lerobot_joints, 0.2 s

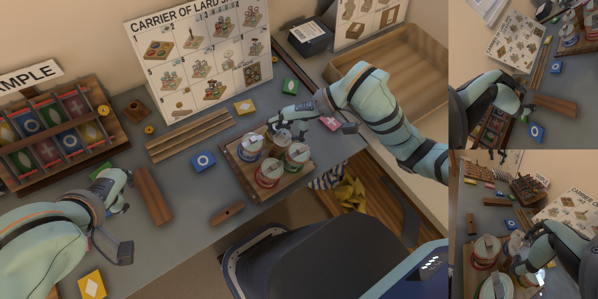R joints 27 26 -18 123 87 -108 49, 394 -76 151, -21 25 -94, 75 66 1, 25, tips 13 14 91, 14 65 92, 5 38 53. L joints 74 100 -80 126 97 -40 22, 423 295 211, 0 0 -100, -82 58 0, 16, tips 13 -19 104, 13 -60 105, 6 -36 62. Torso joints 281. Base. Camera 255 210 656, 33 -25 -91, -51 -86 6
{"right_j1.pos": 26.7, "right_j2.pos": 25.6, "right_j3.pos": -17.7, "right_j4.pos": 122.5, "right_j5.pos": 87.5, "right_j6.pos": -107.6, "right_j7.pos": 49.1, "right_grip.pos": 31, "right_thumb_x.pos": 13.2, "right_thumb_y.pos": 13.6, "right_thumb_z.pos": 91.0, "right_index_x.pos": 13.6, "right_index_y.pos": 64.8, "right_index_z.pos": 91.5, "right_middle_x.pos": 5.2, "right_middle_y.pos": 37.8, "right_middle_z.pos": 52.7, "left_j1.pos": 73.9, "left_j2.pos": 99.8, "left_j3.pos": -79.6, "left_j4.pos": 126.0, "left_j5.pos": 97.2, "left_j6.pos": -40.3, "left_j7.pos": 22.1, "left_grip.pos": 20, "left_thumb_x.pos": 13.1, "left_thumb_y.pos": -19.3, "left_thumb_z.pos": 104.5, "left_index_x.pos": 12.8, "left_index_y.pos": -60.1, "left_index_z.pos": 105.4, "left_middle_x.pos": 5.6, "left_middle_y.pos": -36.3, "left_middle_z.pos": 61.7, "t1.pos": 280.5, "forward.pos": 0.0, "left.pos": 0.0, "turn_left.pos": 0.0}

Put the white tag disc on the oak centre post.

{"right_j1.pos": 25.8, "right_j2.pos": 25.1, "right_j3.pos": -18.0, "right_j4.pos": 122.0, "right_j5.pos": 86.1, "right_j6.pos": -106.7, "right_j7.pos": 47.6, "right_grip.pos": 12, "right_thumb_x.pos": 13.4, "right_thumb_y.pos": 20.6, "right_thumb_z.pos": 89.6, "right_index_x.pos": 14.5, "right_index_y.pos": 57.8, "right_index_z.pos": 89.5, "right_middle_x.pos": 5.2, "right_middle_y.pos": 37.8, "right_middle_z.pos": 52.7, "left_j1.pos": 73.9, "left_j2.pos": 99.8, "left_j3.pos": -79.6, "left_j4.pos": 126.0, "left_j5.pos": 97.2, "left_j6.pos": -40.3, "left_j7.pos": 22.1, "left_grip.pos": 20, "left_thumb_x.pos": 13.4, "left_thumb_y.pos": -19.5, "left_thumb_z.pos": 104.5, "left_index_x.pos": 12.8, "left_index_y.pos": -60.0, "left_index_z.pos": 105.3, "left_middle_x.pos": 5.6, "left_middle_y.pos": -36.4, "left_middle_z.pos": 61.5, "t1.pos": 280.5, "forward.pos": 0.0, "left.pos": 0.0, "turn_left.pos": 0.0}
